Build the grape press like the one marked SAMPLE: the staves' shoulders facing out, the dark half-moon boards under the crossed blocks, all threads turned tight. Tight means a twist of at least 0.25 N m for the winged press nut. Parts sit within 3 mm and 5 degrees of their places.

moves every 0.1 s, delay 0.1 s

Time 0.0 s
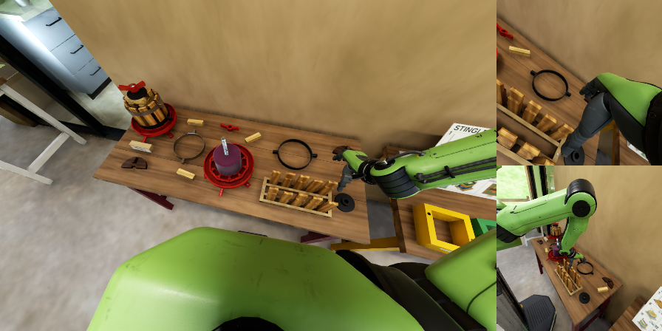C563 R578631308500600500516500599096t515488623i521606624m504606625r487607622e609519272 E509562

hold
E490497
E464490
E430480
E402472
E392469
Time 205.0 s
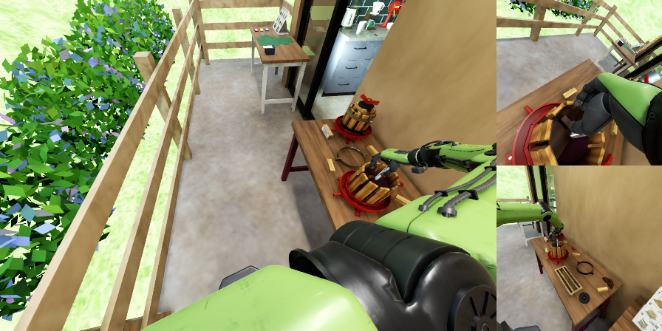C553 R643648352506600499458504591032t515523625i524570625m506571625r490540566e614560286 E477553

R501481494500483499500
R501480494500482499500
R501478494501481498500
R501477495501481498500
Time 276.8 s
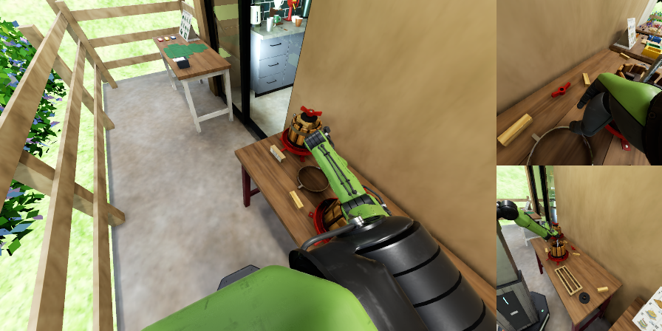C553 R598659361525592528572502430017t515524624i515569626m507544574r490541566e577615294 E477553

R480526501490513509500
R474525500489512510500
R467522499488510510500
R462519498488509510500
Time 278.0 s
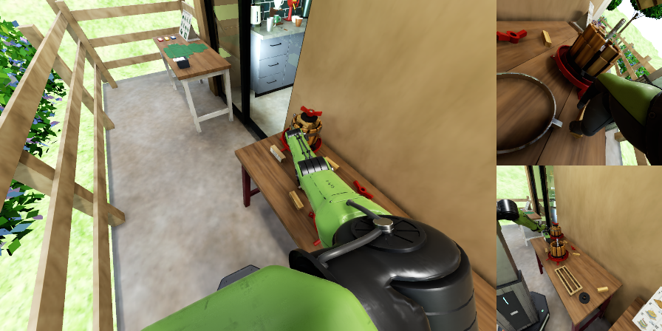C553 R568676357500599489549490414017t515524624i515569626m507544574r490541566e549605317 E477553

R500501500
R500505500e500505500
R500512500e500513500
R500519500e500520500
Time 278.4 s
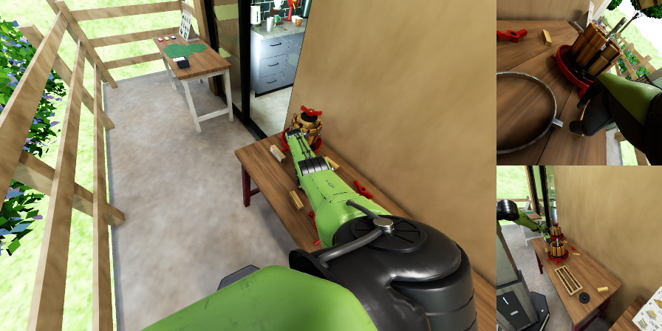C553 R568676357500599489549490414017t515524624i515569626m507544574r490541566e549605317 E477553

R500520500e500521500
R500515500e500516500
Re500507500
hold
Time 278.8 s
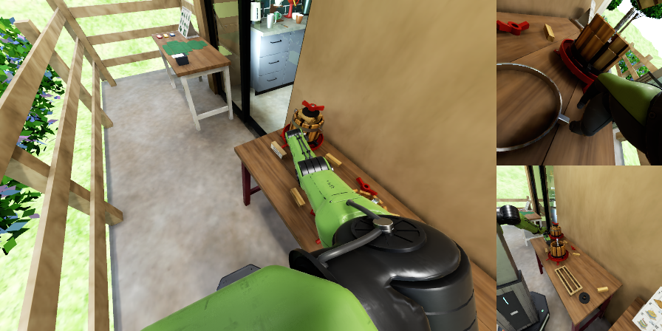C553 R568676357500599489549490414017t515524624i515569626m507544574r490541566e549605316 E477553

R500499500
hold
hold
R502502501502498499500
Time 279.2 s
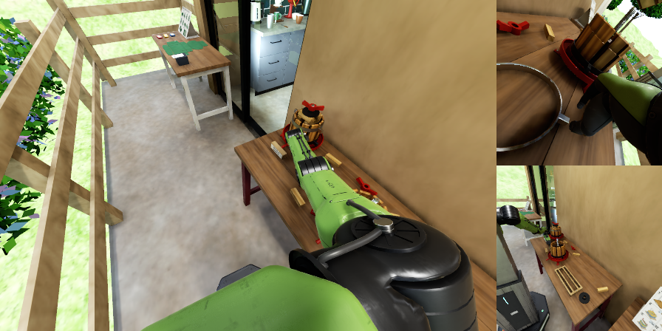C553 R568676357500599489549490414017t515524624i515569626m507544574r490541566e549605317 E477553

R503503502504496499500
R504504501505496498500
R504504501506496498500
R503507500505496498500
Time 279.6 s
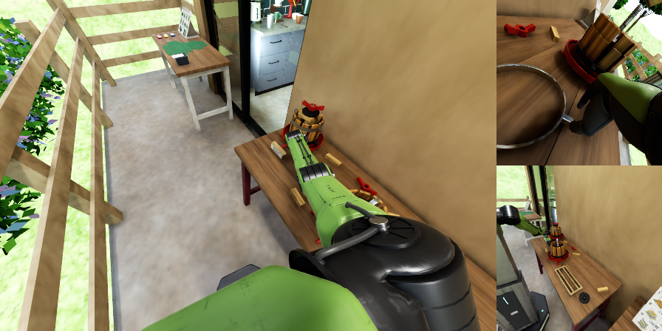C553 R570677358503600495554495416017t515524624i515569626m507544574r490541566e551610312 E477553

R502510500505496499500
R501516500504498500500
R500520500502499501500
R500520500501500502500
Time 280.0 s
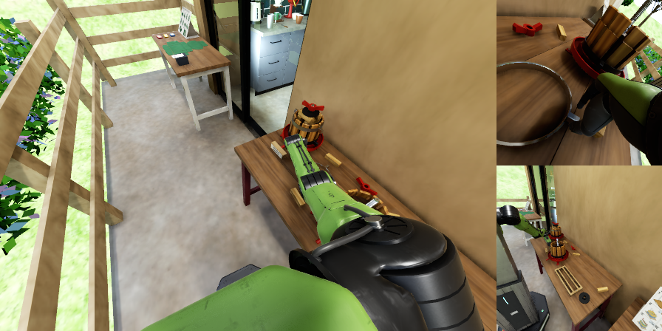C553 R570683358503600501557499418017t515524624i515569626m507544574r490541566e551612310 E477553

R499516500
R499509500
R500503500501500500500
hold
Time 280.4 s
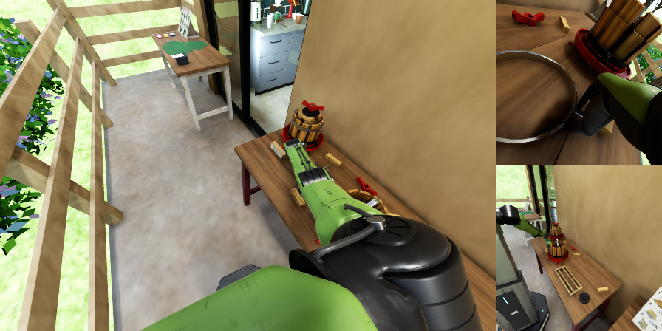C553 R570688358501600502556501417017t515524624i515569626m507544574r490541566e550611311 E477553

Rt500505500i500494500
Rt500506500i500493500
Ri501493500
Rt500505500i501493500
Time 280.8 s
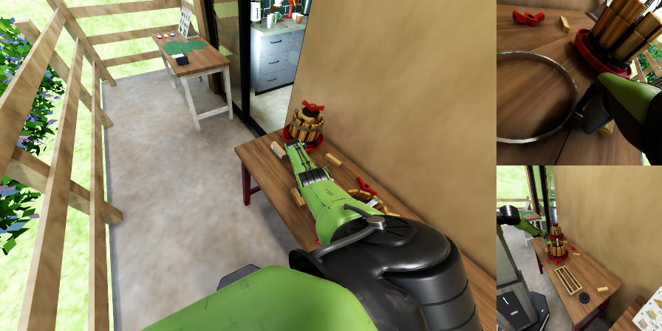C553 R570688358501600502556501417009t515530625i515563626m507544574r490541566e550611311 E477553

Rt500504500i501493500
Rt500505500i501493500
Rt500505500i500498499
Rt500503500
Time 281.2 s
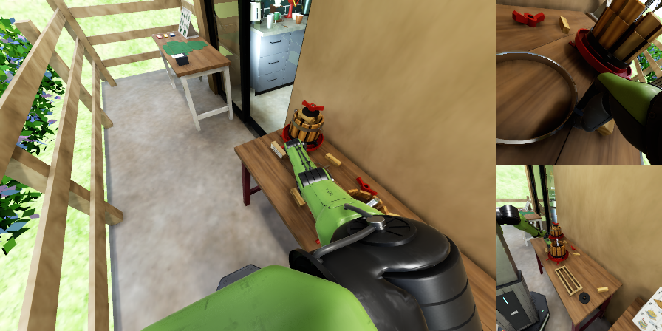C553 R570688358501600502556501417002t515533625i516558626m507544574r490541566e550611311 E477553

Rt501510497i502487496m500500499r500500499
Rt502520492i504476491m500500497r500500497
Rt503527487i506469485
Ri505471485m500500497r500500497
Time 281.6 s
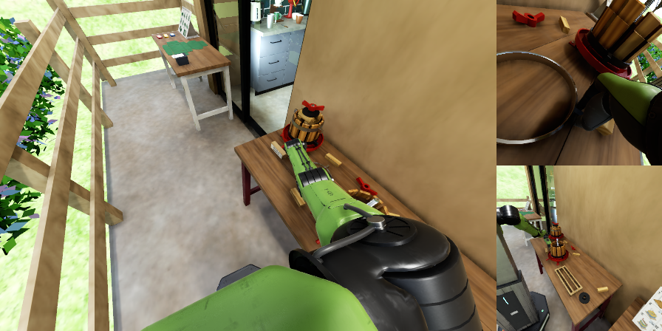C553 R570688358501600502556501417000t516535624i517556626m507544572r490541563e550611311 E477553

Rt502528487i504471485m500500497r500500497
Rm500500497
Rt503528488i505472486m500500497r500500497
hold
Rm500500497r500501497
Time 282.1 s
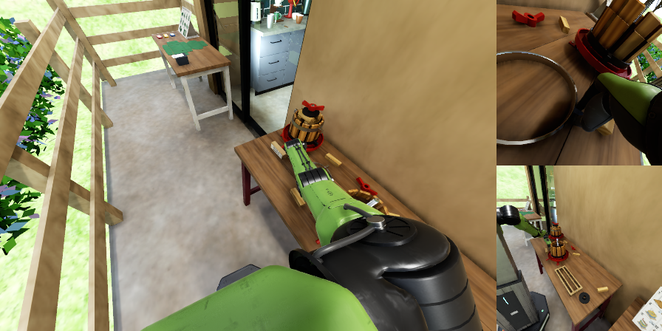C553 R570688358501600502556501417000t516535624i516555626m507544568r490541559e550611311 E477553

hold
R500499501
Rm500500497r500501498
hold
hold
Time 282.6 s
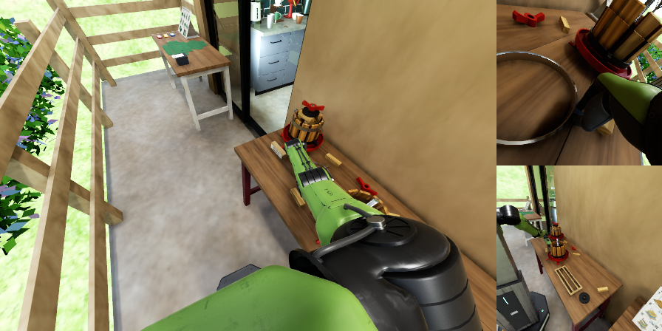C553 R570688358501600502556501417000t516535624i516555626m507544564r490542556e550611311 E477553

R500498500
R500492500e500492501
R500484500e500483501
R500475501e500477501
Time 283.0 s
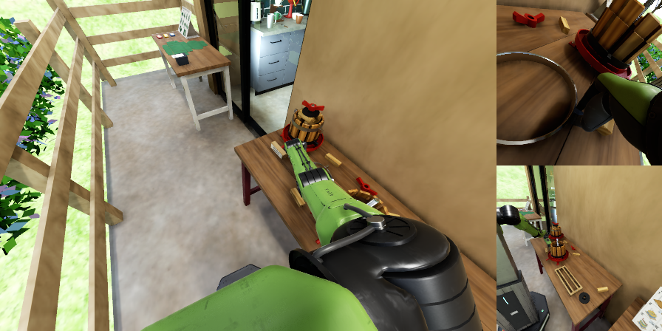C553 R570688358501600502556501417000t516535624i516555626m507544563r490542556e550610311 E477553

R500470500e502478499
R499470499e502478498
R499472499e501478499
R499475499e500477500
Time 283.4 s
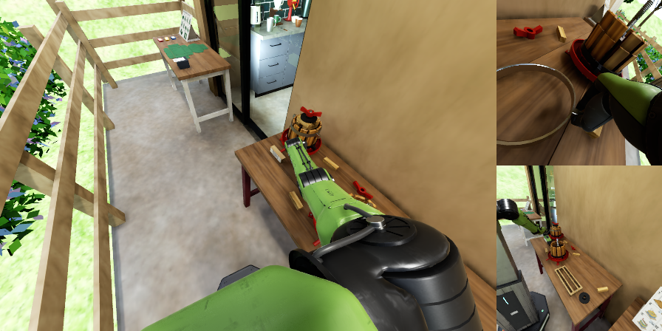C553 R570686358502600502557500418000t516535624i516555626m507544563r490542556e551610310 E477553

R500474499e500477500
R500477499e500476500
R500483499e498477502
Re498487502
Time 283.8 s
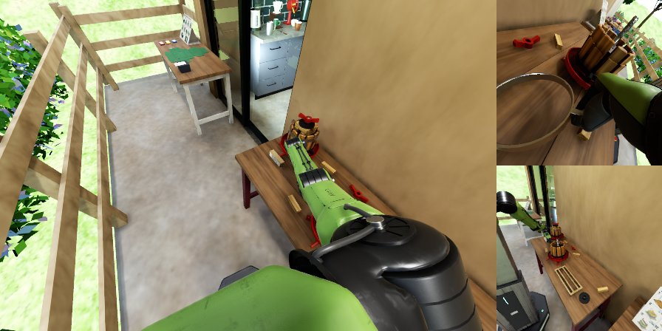C553 R571687358502600502557500418000t516535624i516555626m507544563r490542556e550610311 E477553

hold
hold
hold
hold
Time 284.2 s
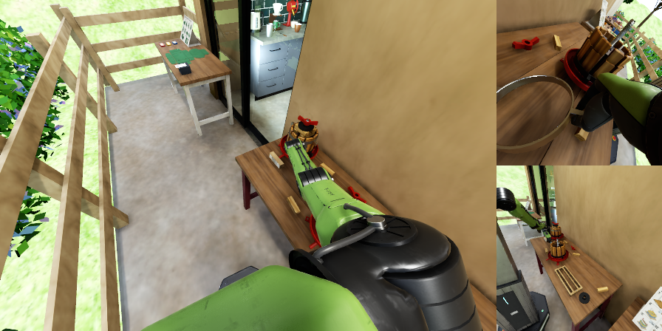C553 R570688358501600502556501417000t515535624i516555626m507544563r490542556e550611311 E477553

R500492500500500499500
R500485500500500498500
R499481500501500497500
R499480499
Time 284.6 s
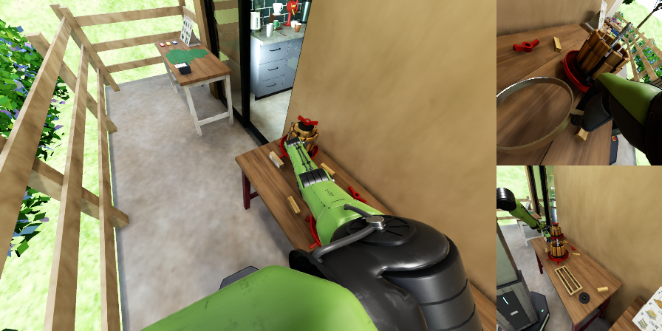C553 R571684358503600502556500417000t515535624i516555626m507544563r490542556e552613309 E477553

R500480500498499500500
R501481502495499502500
R501484503493500504500
R501487502492500505500
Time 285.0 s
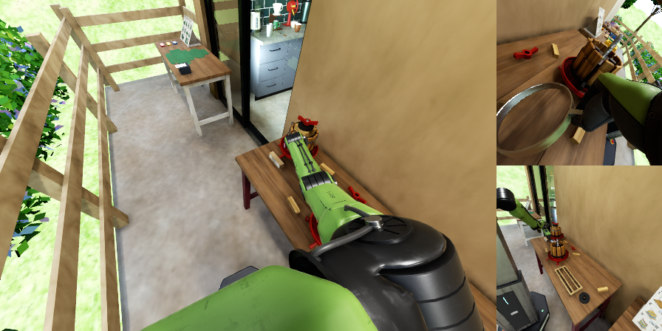C553 R571677359502600498557497418000t515535624i516555626m507544563r490542556e552611311 E477553

R500488502492499506500
R500488501493499506500
R501488501494499506500
R502488501495499506500
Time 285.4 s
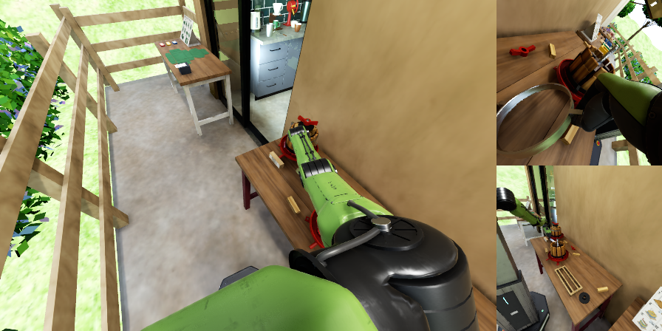C553 R571673359494599487558493419000t515535624i516555626m507544563r490542556e551603317 E477553

R502490502496499506500
R502493502498500506500
R502494502499501505500
R501494501499501505500
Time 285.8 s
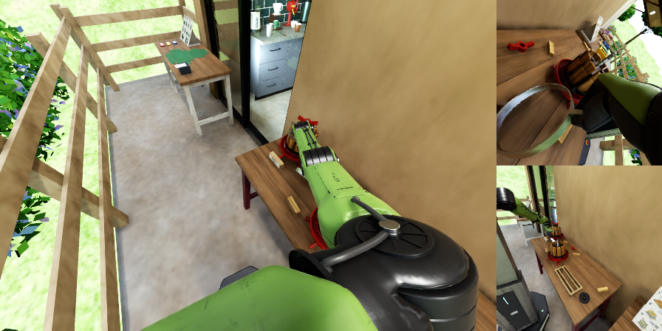C553 R571669360485597482559494420000t515535624i516555626m507544563r490542556e551595322 E477553

R500494499499501505500
R500493498499501506500
R500487499498501505500
R500480500497501505500
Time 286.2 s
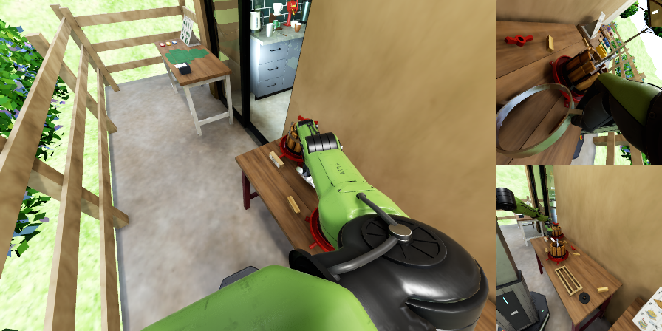C553 R571667359477595480559497419000t516535624i516555626m507544563r490542556e551586327 E477553

R500475501497501505500
R501472502497501505500
R504472505498500504500
R508475508500499503500
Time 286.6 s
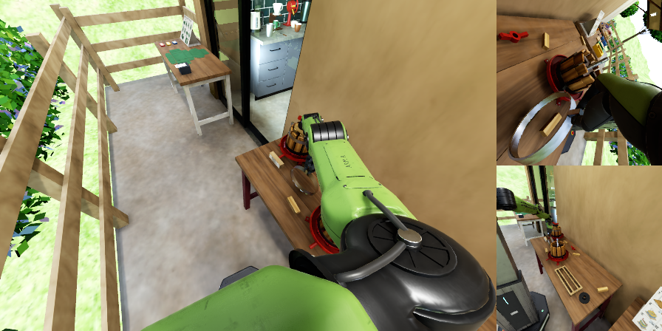C553 R571657360470592476558498418000t515535624i516555626m507544563r490542556e553580328 E477553

R518483513505496501500
R527491517509493499500
R532494519512489497500
R531492520512486496500
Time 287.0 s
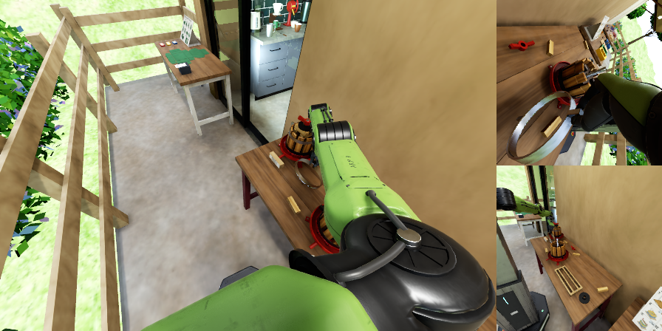C553 R579652366470594481563504423000t516535624i516555626m507544563r490542556e559584326 E477553

R525490518512484496500
R518489516510483496500
R510488515509482497500
R504486515508482497500
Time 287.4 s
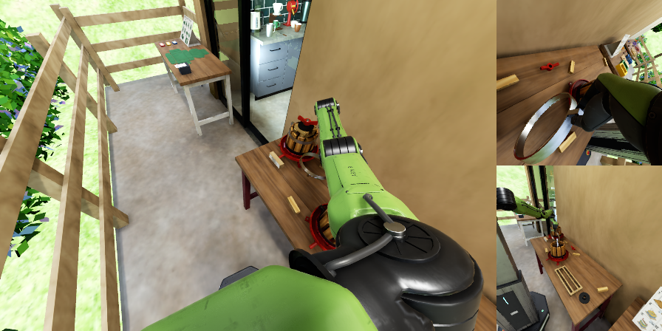C553 R589648373479597490580511440000t516535624i516555626m507544563r490542556e565592320 E477553

R497485515508482498500
R491484514508482498500
R485483514507482499500
R481482514507481500500
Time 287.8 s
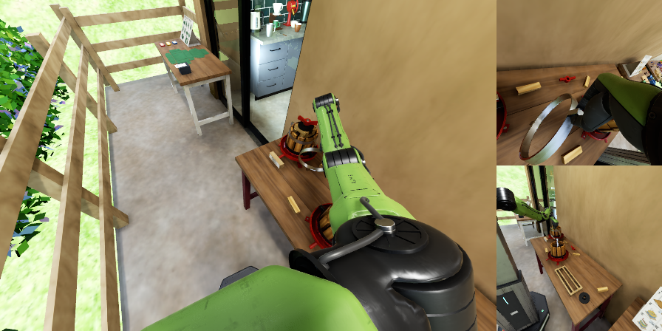C553 R588643379484599495592514464000t516535624i516555626m507544563r490542556e567598316 E477553

R476482514506481500500
R472482512506481501500
R468481512506482501500
R465480511507482502500
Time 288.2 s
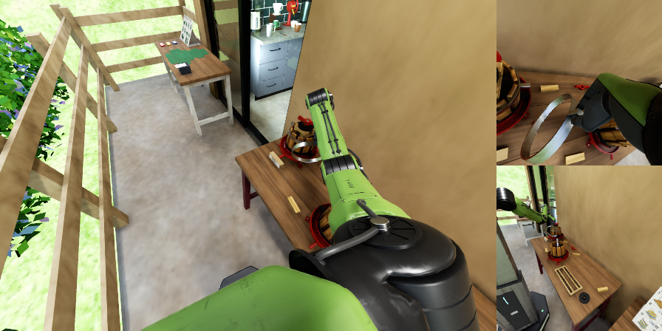C553 R578636384484599499598516492000t516535624i516555626m507544563r490542556e565602314 E477553

R462479510507482502500
R459478509506481503500
R457477510506481503500
R457476511507482503500
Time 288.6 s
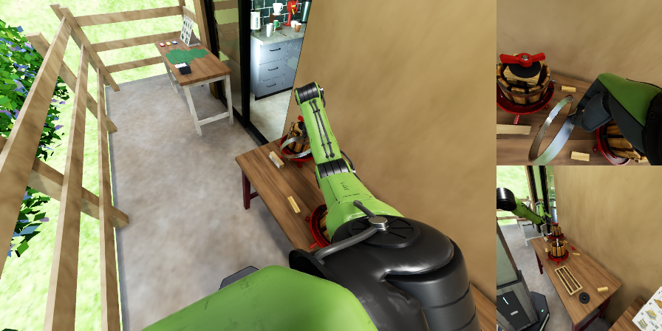C553 R563629388481598503596518519000t516535624i516555626m507544563r490542556e560604314 E477553

R459475513509483503500
R461476515510483503500
R464477518511484502500
R465478521512484502500
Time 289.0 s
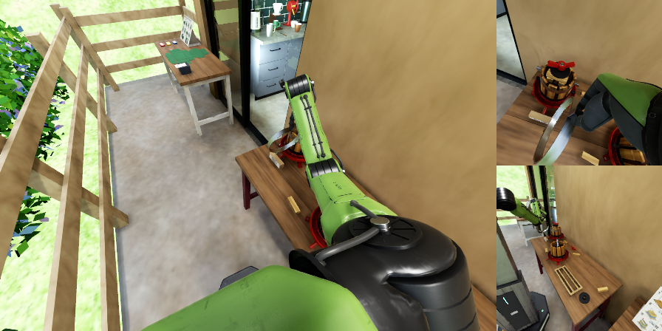C553 R547619394476597509588518545000t516535624i516555626m507544563r490542556e554605315 E477553

R466481524512485502500
R466484527513485502500
R467487528513487502500
R470490526512489502500
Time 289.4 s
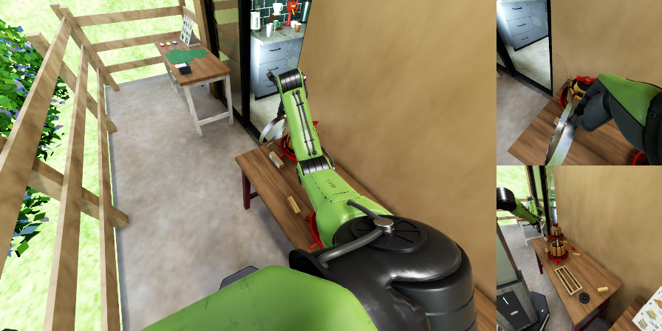C553 R534613404470593520575510565000t515535624i516555626m507544563r490542556e547604317 E477553

R476494522510491502500
R482497517507494501500
R490498509504497501500
hold
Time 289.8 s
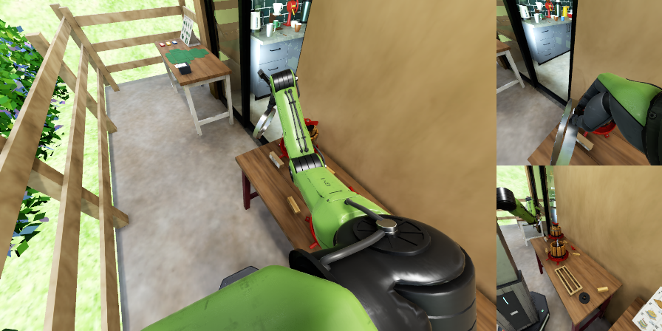C553 R525611413466590526567504574000t513535624i516556626m507544563r490542556e543603318 E477553

hold
Rt506528487m500501499r500501500
hold
hold
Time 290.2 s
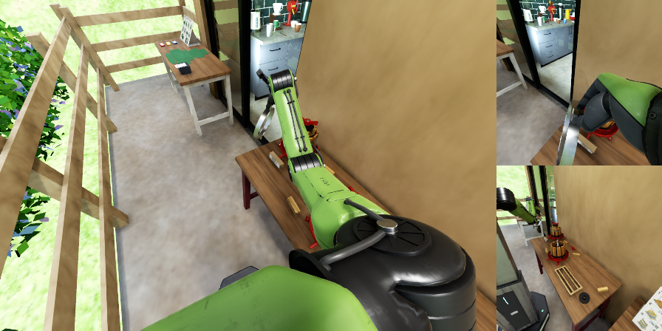C553 R525611413466590527567503574000t513535624i516556626m507545563r490543555e543603318 E477553

R498498499
hold
Rt507528488
hold
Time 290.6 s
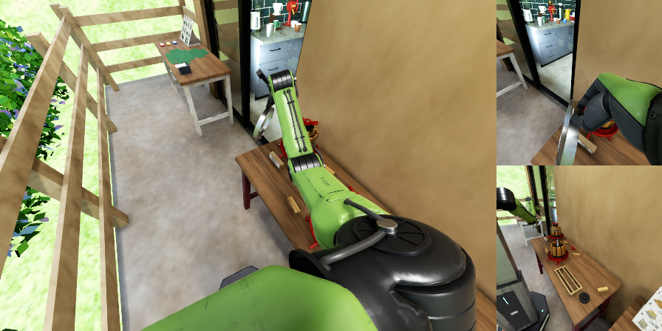C553 R525611413465590527567503574000t513536624i516556626m507545562r490543556e543603318 E477553

hold
B497500499
B489500495
R499497498 B477500489
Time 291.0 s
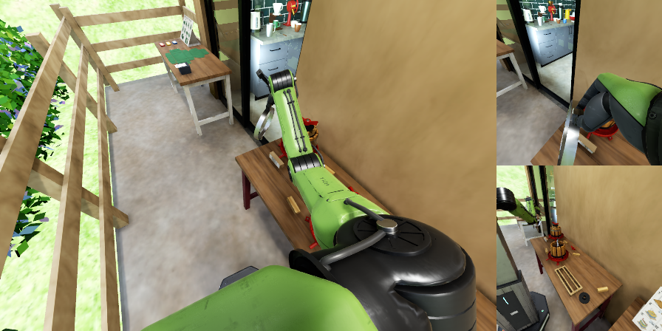C553 R525611413466590527567503574000t513536624i516556626m507545562r490543556e544603317 E477553

B464501483
R502494494501500501500t508528487 B453501477
B444501474
R501496496 B437502472
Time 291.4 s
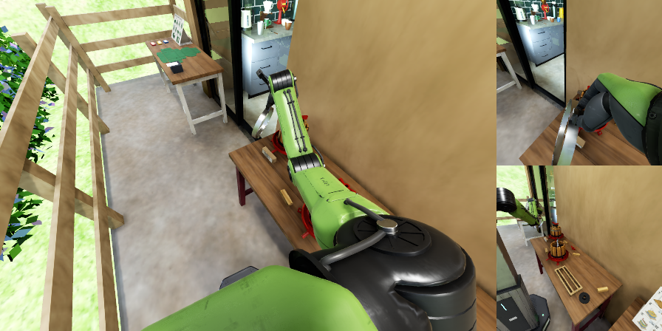C553 R525611413465590527567503574000t514535624i516556626m507545562r490543556e545603315 E477553

B433502469
B432502468
B432502470
B435502470
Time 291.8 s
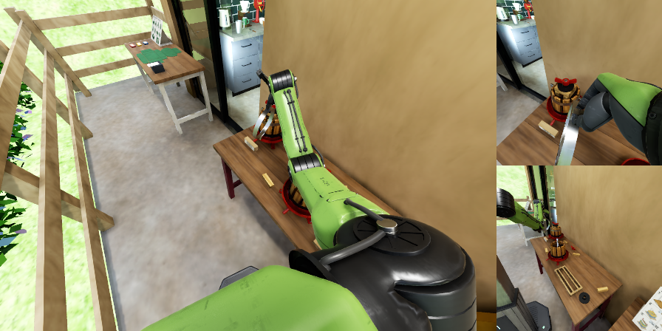C553 R525611413465590527567503574000t515535624i516556626m507545562r490543556e545603315 E477553

B440502473
B449501477
B458501482
R496500502 B470501487
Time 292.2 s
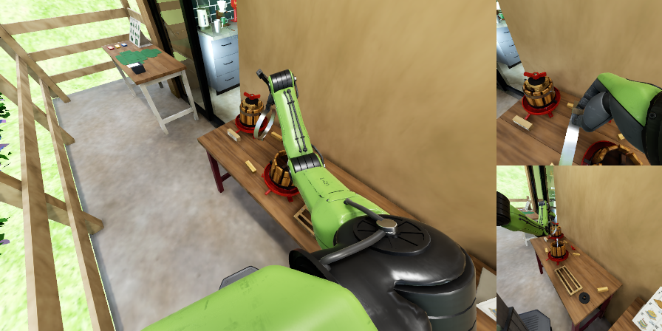C553 R525610414465590528567503574000t515535624i516556626m507545562r490543556e543603317 E477553

B482500491
hold
hold
hold
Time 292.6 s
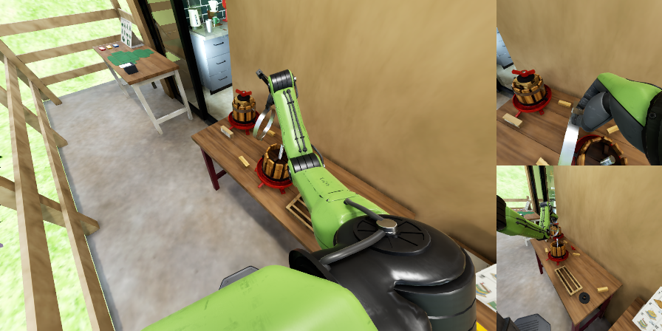C553 R524611414465590528567503574000t515536624i516556626m507545562r490543556e542603319 E477553

hold
hold
hold
hold
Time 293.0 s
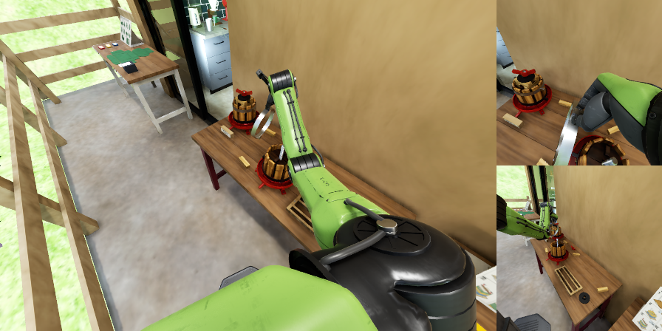C553 R525611413465590527567503574000t515535624i516556626m507545562r490543556e543603318 E477553

hold
hold
hold
R499507498502501502500
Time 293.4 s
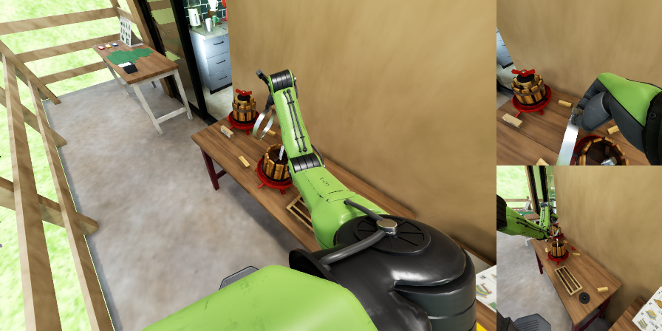C553 R525611413465590527567503574000t516535624i516556626m507545562r490543556e543603318 E477553

R499517497505502503500
R499526495506503504500
R500528494505503505500
R500525494504502504500
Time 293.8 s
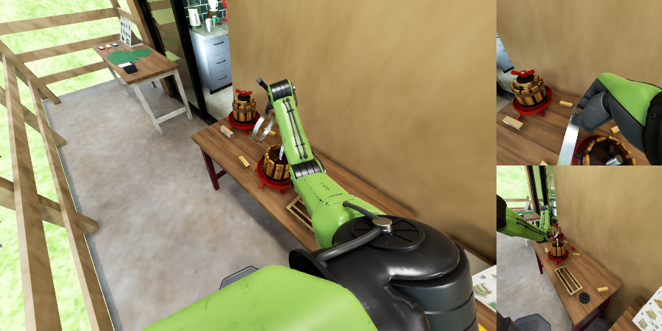C553 R524619413462586534569502573000t516535624i516556626m507545562r490543556e545610312 E477553

R500519494503501503500
R500508496502501502500
hold
R499498499
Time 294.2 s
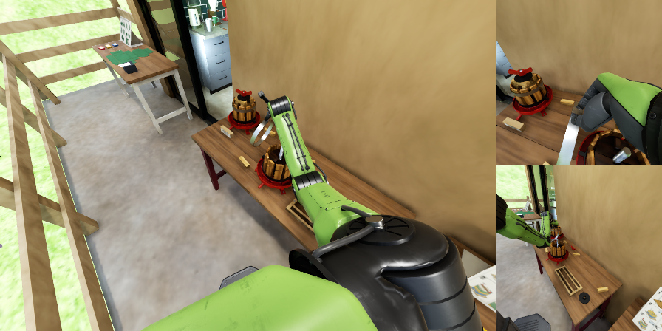C553 R525626411460584537570502571000t516535624i516556626m507545562r490543556e547614309 E477553

hold
hold
hold
R499497499
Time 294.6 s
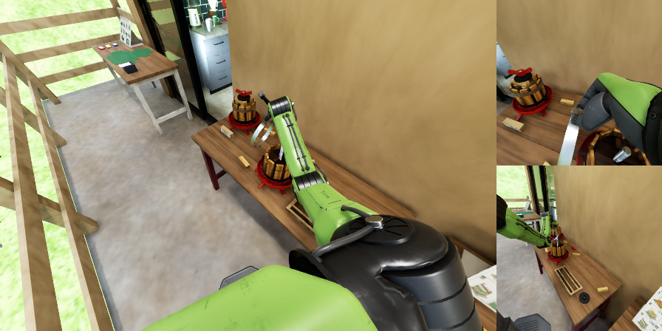C553 R525626411460584537570502571000t516535624i516556626m507545562r490543556e547614309 E477553

hold
hold
hold
R503499497502500501500
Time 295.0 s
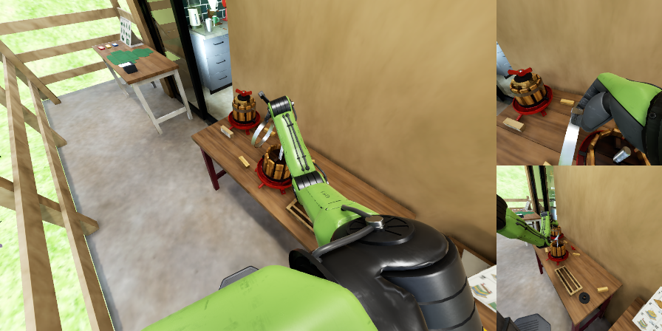C553 R525626411460584537570502571000t516535624i516556626m507545562r490543556e547614309 E477553

R506500494504501501500
R509501491506502502500
R509500489506502503500
R510500486505502502500
